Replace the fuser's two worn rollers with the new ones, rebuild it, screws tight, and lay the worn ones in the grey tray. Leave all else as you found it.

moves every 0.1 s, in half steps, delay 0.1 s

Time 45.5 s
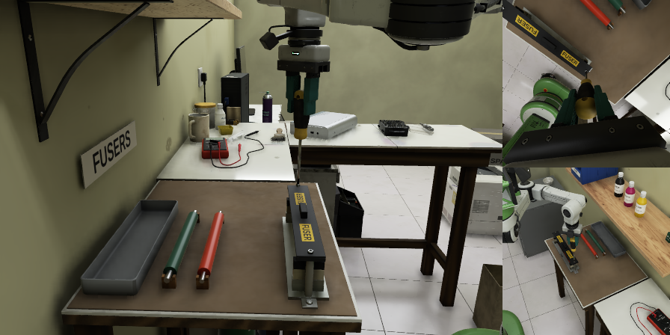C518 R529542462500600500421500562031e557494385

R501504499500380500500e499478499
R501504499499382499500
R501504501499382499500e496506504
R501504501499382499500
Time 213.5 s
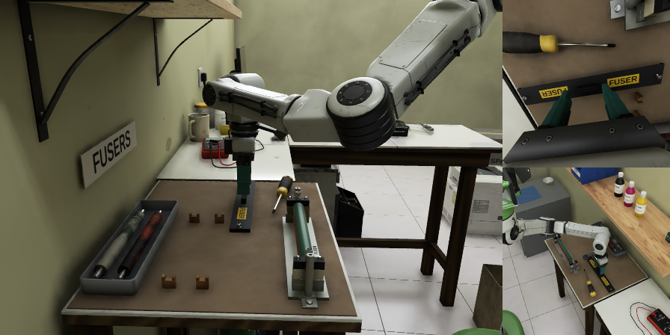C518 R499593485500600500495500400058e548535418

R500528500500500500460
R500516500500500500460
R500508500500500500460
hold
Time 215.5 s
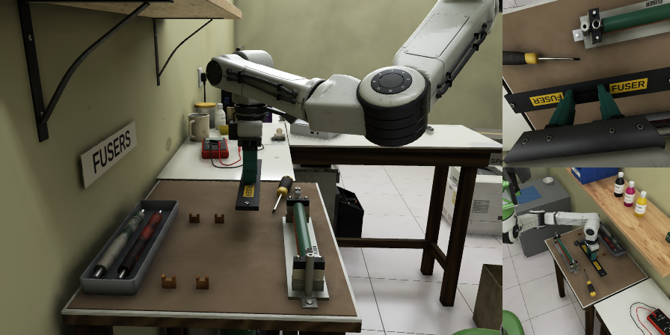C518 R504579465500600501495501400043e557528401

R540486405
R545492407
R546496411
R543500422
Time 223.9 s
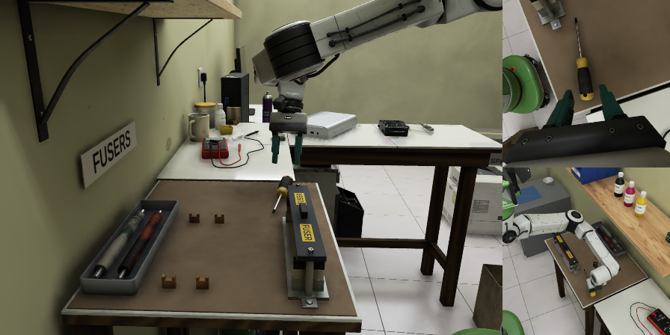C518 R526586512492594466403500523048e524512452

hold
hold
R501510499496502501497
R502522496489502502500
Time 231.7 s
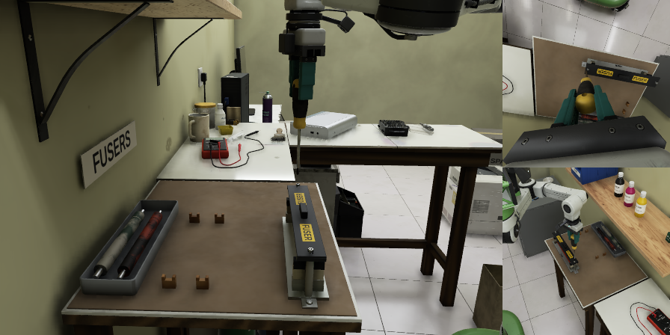C518 R529535462500600500539500408031e555490386

R500514489499472499500
hold
R500502500
hold
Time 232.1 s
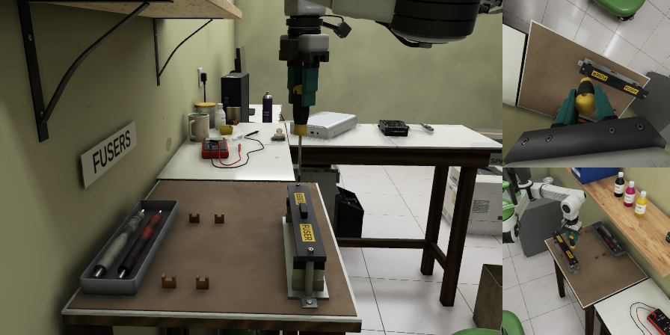C518 R529537459500600500554500416031e559493384

hold
R501504513e490482504
R499508523e481482509
R498512518e484496512
R500516506500506500500e499510501
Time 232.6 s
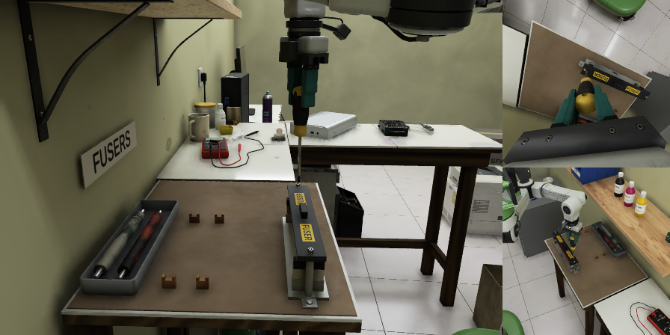C518 R529538461500600500554500416031e557490385

R501510501500544500500e500500500
R501506501500588500500e500492497
R500506500500610500500e501506499
R501506499500614500500
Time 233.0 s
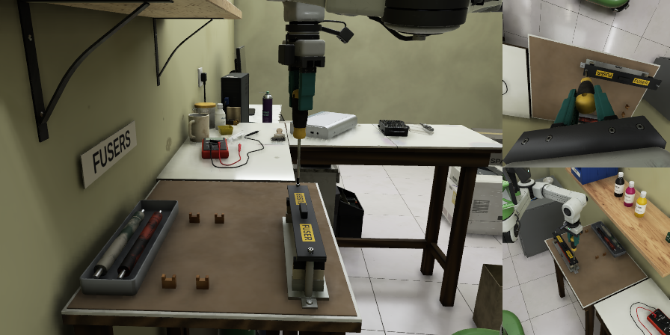C518 R529540462500600500526500403031e556490385

R501504499500614500500
R501504499500616500500
R500504500500616500500
R499504499500614500500e501510501
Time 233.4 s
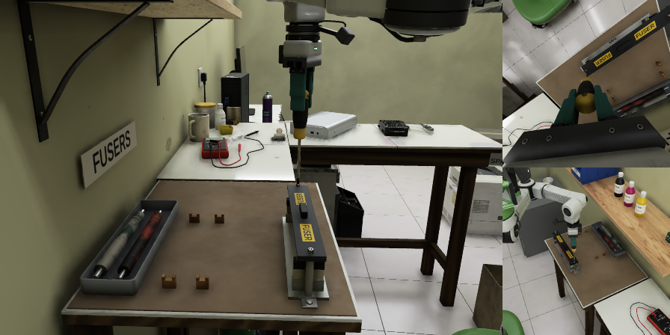C518 R529540462500600500447500415031e556491385

R499504499500614500500
R499504499500616500500
R500504500501616501500
R500504500501614501500
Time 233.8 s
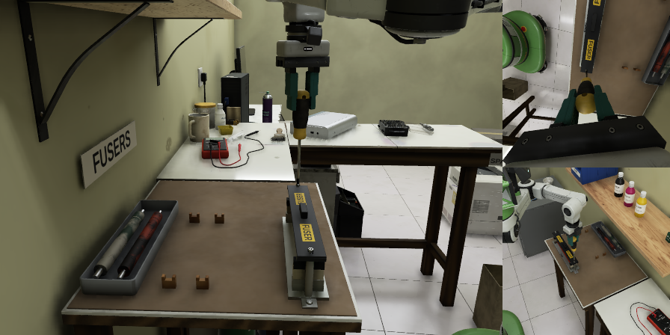C518 R529540462501600500402501481031e556491385

R499504499501614501500
R499504499500614500500
R499504501500616500500
R499504501500616500500e500512500
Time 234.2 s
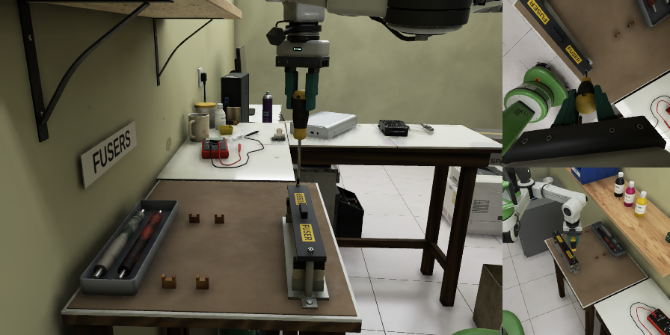C518 R529540462501600500419501559031e557490385

R500504500501614501500
R500504500503614500500
R499504501501616499500
R499504501500616500500
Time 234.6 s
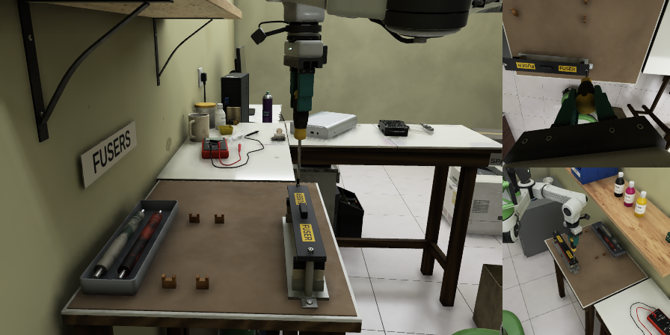C518 R529540462500600500488500599031e556491385

R500504500501614501500
R500504500503606500500
R499504501500570500500
R499504501500528500500
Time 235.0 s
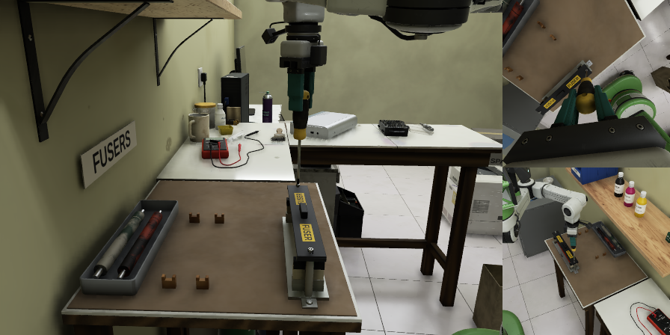C518 R528540462500600500563500578031e556490385

R500504500
hold
hold
R500496500e501514501
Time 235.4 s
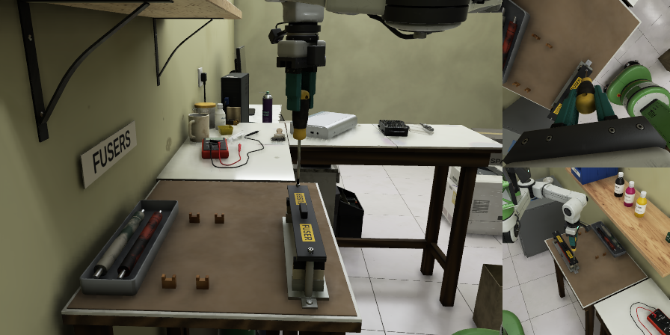C518 R528540462500600500572500569031e556490385

R500490500500492500500e501510499
R500490500500452500500e499498501
R500494500500410500500e502494496
R500498500500388500500
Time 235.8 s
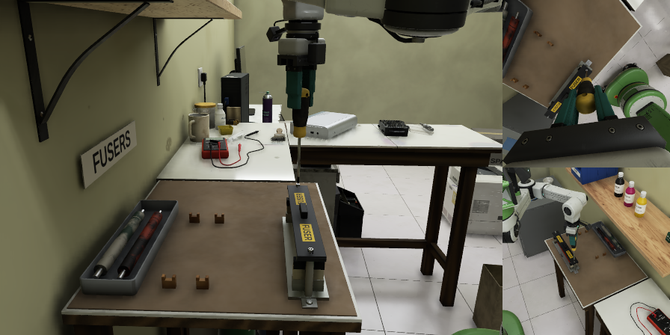C518 R528539462500600500562500578031e556491385

R501498499500382500500
R501498499499382501500e501502499
R501498499499382501500e499488501
R501500501500382500500
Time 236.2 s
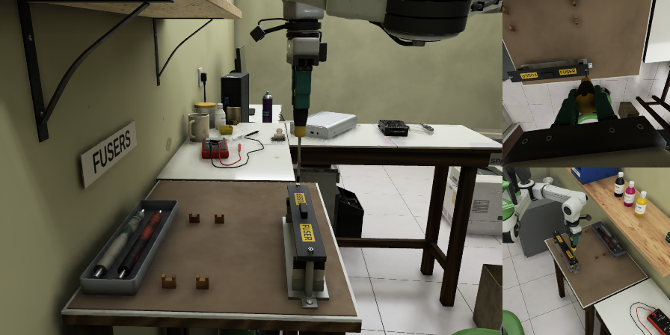C518 R528539462500600500485500599031e556492385

R501500501500380500500e500502500
R500500500500380500500
R501498499500382500500e501496499
R503500500500382500500e499490501
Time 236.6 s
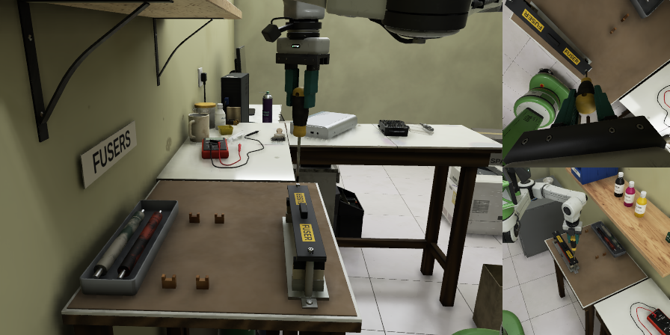C518 R529539462500600500415500553031e556492385

R501498501499382499500
R501498501499380499500
R500500500500380500500e500510503
R500500500499382501500e500492497
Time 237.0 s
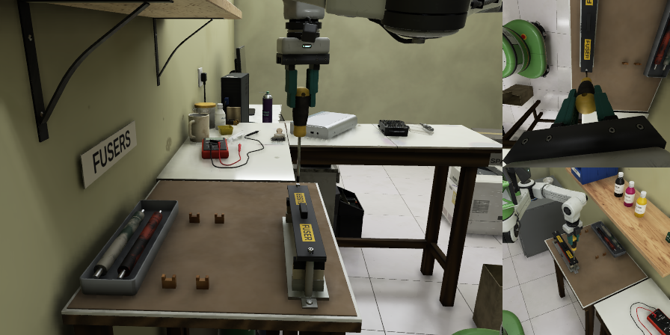C518 R529539462501600500404501471031e556492385

R501498501500382500500e500486497
R501498501500382500500
R499500501500380500500
R499500501500380500500e500506500
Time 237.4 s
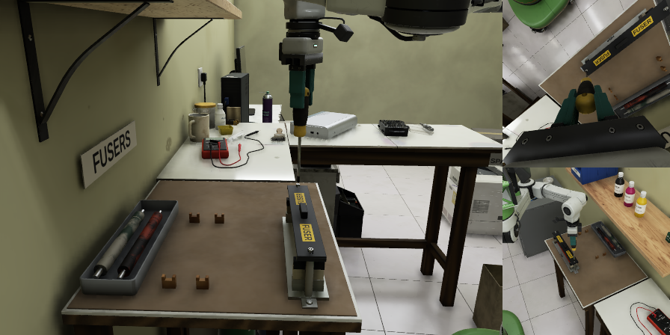C518 R529539462500600500459500409031e556491385

R500498500500382500500e500496500
R500498500500382500500e499488501
R500500500500388500500
R500508500500428500500
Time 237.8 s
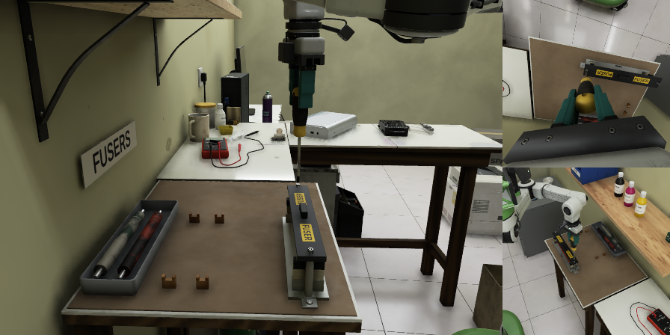C518 R529539462500600500542500409031e556491385

R500514500500480500500
R500510500500542500500e501498499
R501504501500590500500e500490497
R501504501500616500500
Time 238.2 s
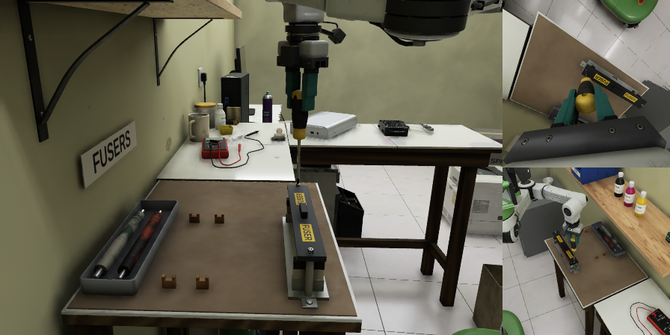C518 R529540462500600500559500419031e556492385

R500504500500622500500e500506500
R501504499500622500500
R501504499500620500500
R500504500500620500500
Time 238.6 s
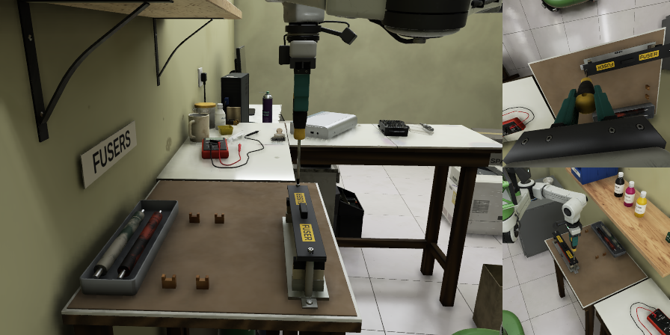C518 R529540462501600500480500402031e556491385

R500504500500620500500
R500504500500622500500
R500504500501622501500
R499504499501622501500
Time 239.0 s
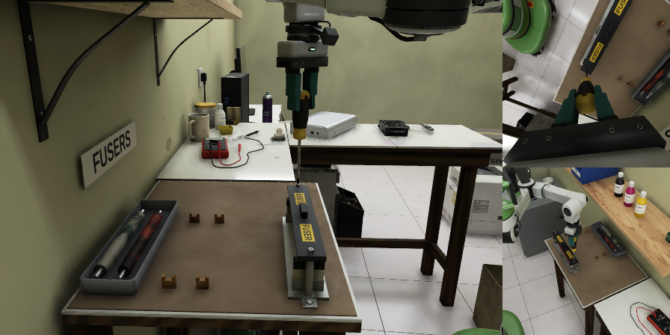C518 R529540462501600500413500451031e556490385

R499504499501622501500e503512503
R500504500500620500500
R499504501500620500500
R499504501501622501500
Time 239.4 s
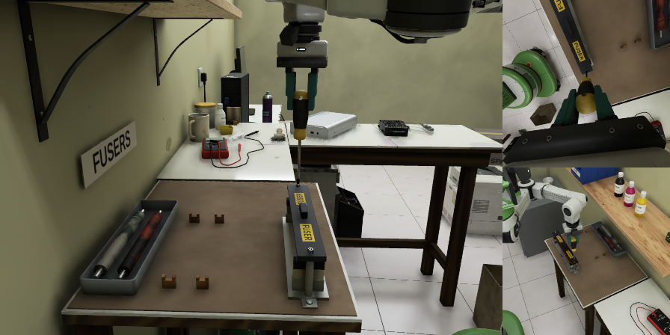C518 R529540462501600500406501533031e556491385

R500504500503622500500
R500504500501620501500
R499504501500620500500
R499504501500622500500
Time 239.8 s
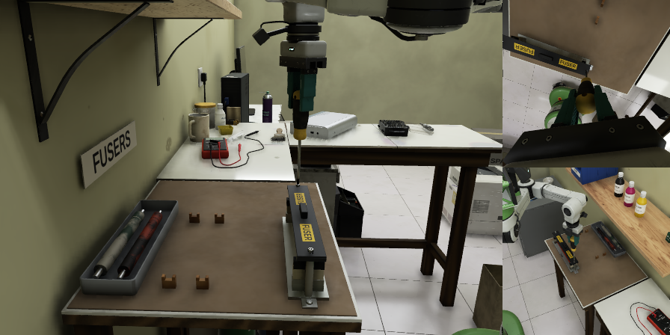C518 R529540462500600500463500593031e557490385

R499504501501622499500e500514503
R500504500503622500500
R501504501503614500500
R501504501500574500500
